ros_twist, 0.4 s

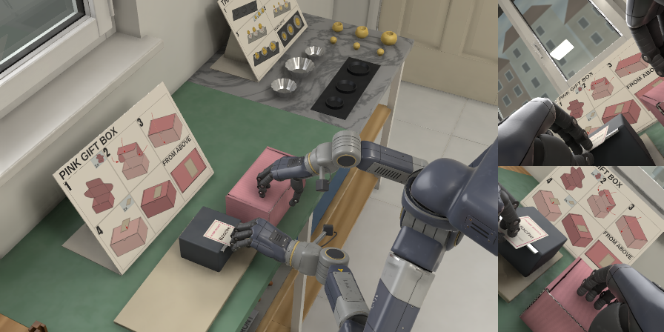R 516 191 97, 17 11 -98, 80 56 20, 62, tips 15 8 124, 21 85 125, 4 86 125, -13 80 122, -27 82 109. L 472 347 92, 72 33 -61, -56 -25 -79, 1, tips 15 -37 125, 21 -53 125, 4 -54 125, -13 -50 122, -28 -50 109. Camera -306 964 1212, 57 -47 -67, -64 -77 0

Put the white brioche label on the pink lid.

right_twist: {linear: {x: 0.000, y: 0.001, z: 0.003}, angular: {x: 0.00, y: 0.00, z: 0.00}}
right_gripper: {position: 0.056}
right_thumb: {thumb_x: -0.001, thumb_y: 0.010, thumb_z: 0.000}
right_index: {index_x: 0.000, index_y: -0.011, index_z: 0.000}
right_middle: {middle_x: 0.002, middle_y: -0.006, middle_z: 0.000}
right_ring: {ring_x: 0.000, ring_y: -0.013, ring_z: 0.000}
right_little: {little_x: 0.000, little_y: -0.015, little_z: 0.000}
left_twist: {linear: {x: 0.001, y: 0.000, z: 0.000}, angular: {x: 0.00, y: 0.00, z: 0.00}}
left_gripper: {position: 0.000}
left_thumb: {thumb_x: 0.000, thumb_y: -0.013, thumb_z: -0.006}
left_index: {index_x: -0.002, index_y: 0.009, index_z: -0.003}
left_middle: {middle_x: 0.000, middle_y: 0.004, middle_z: -0.003}
left_ring: {ring_x: 0.002, ring_y: 0.003, ring_z: -0.001}
left_little: {little_x: 0.000, little_y: 0.000, little_z: 0.000}
